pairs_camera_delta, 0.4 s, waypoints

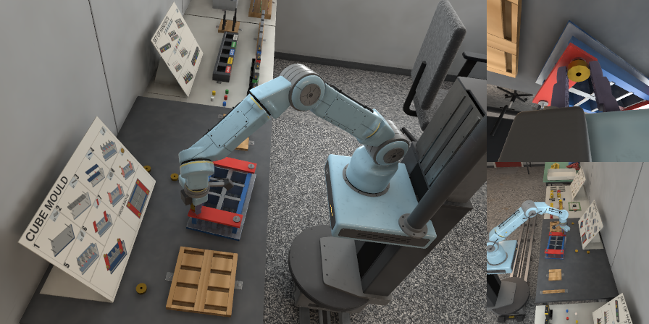R -136 139 1017, -8 70 71, -54 -63 56, 26. Base. Camera 928, 10 -69 -71

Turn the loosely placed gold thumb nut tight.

position x=-13 y=+0 z=-2 rotation rx=-4.2 ry=+37.0 rz=+38.4 grip=-26
